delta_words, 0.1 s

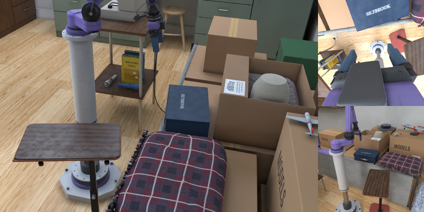R 23 606 1535, 17 98 3, -18 6 -98, 94. Camera 1565, 2 52 85, 100 -5 0

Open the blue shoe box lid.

R left 1 down 56 near 10 ccw 1 tipright 4
